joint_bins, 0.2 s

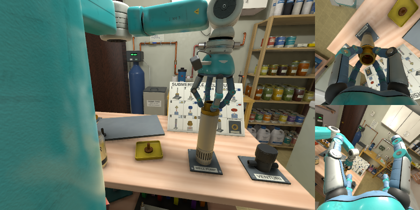R joints 75 13 -2 122 64 -84 125, 370 14 598, 31 95 -7, 91 -32 -25, 126, tips 0 -73 123, 72 0 123, 0 72 123, -72 0 123. L joints 68 71 -61 113 -88 90 -160, 423 302 195, -1 0 -100, -81 59 1, 37, tips 0 25 123, 24 0 123, 0 -26 123, -26 0 123. Torso joints 432. Base. Head 60 19. Camera 124 80 309, 48 82 -33, 86 -51 0

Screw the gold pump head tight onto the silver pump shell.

128 128 128 128 128 128 128 255 128 128 128 128 128 128 128 128 128 128 128 128 128 128 128 129 127 128 203 80 128 128 128 128 128 128 128 128 128 127 128 128 128 128 128 128 128 128
